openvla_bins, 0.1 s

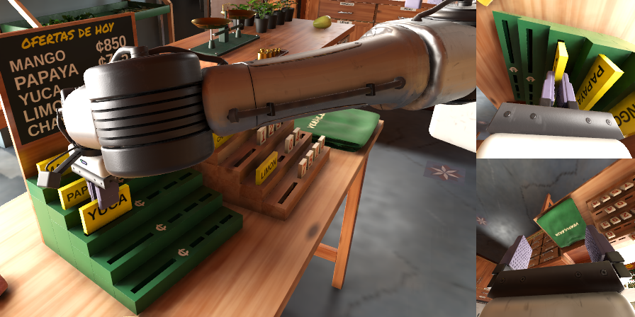R 461 -389 989, -1 87 49, -78 30 -54, 94. L -241 71 727, -1 87 49, -79 -31 53, 9. Camera 573, 1 -87 -49

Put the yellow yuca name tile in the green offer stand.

128 128 128 128 128 128 255 128 130 129 126 126 128 0
